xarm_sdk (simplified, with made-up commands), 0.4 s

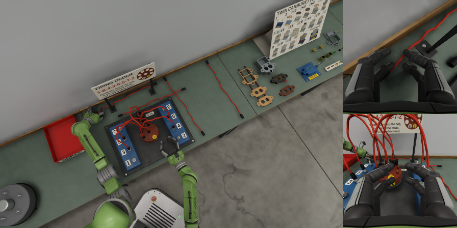R 487 236 185, 44 88 -17, 90 -45 0, 23, tips 19 -19 147, 18 19 147, -18 19 147, -18 -19 147. L 440 741 27, 66 26 -70, 35 -94 -1, 25, tips 18 14 147, 18 -27 149, -18 -19 148, -18 14 147. Base. Camera 288 108 1354, 29 15 -95, 54 -84 3
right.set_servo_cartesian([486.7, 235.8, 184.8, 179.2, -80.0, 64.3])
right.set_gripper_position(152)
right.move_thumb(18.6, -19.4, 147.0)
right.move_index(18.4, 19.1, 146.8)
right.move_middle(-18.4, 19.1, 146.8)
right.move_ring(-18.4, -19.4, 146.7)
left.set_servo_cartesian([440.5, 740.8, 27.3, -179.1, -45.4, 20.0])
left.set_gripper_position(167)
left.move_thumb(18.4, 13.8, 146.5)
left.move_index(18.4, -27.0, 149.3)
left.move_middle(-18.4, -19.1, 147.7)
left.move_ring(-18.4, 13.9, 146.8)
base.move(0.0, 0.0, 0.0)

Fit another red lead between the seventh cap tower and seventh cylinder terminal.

right.set_servo_cartesian([483.8, 234.0, 186.1, 178.4, -80.2, 65.1])
right.set_gripper_position(151)
right.move_index(18.4, 19.6, 146.2)
right.move_middle(-18.4, 19.2, 146.8)
right.move_ring(-18.4, -20.2, 146.5)
left.set_servo_cartesian([427.3, 731.4, 24.1, -180.2, -45.1, 22.7])
left.set_gripper_position(377)
left.move_thumb(18.4, 5.1, 146.5)
left.move_index(18.4, -66.0, 146.3)
left.move_middle(-18.4, -8.2, 146.9)
left.move_ring(-18.4, 4.5, 146.9)
base.move(-1.7, -1.5, 0.1)
